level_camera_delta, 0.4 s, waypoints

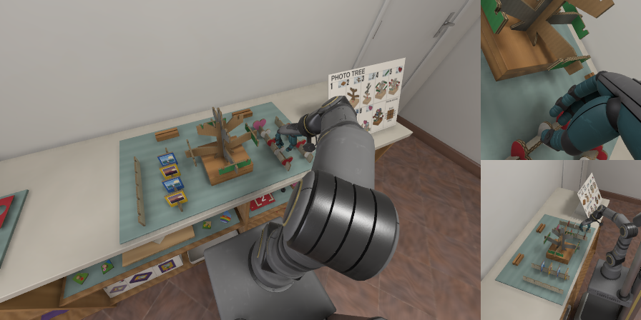R 151 439 417, 5 100 4, -73 1 69, 16, tips 12 25 104, 18 54 105, 3 54 105. Base. Head -23 51. Camera 577, 0 78 63, 100 0 0

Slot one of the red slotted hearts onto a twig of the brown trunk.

R524539510497545506501t500500500i500499500m500500500 B500500500 E501500
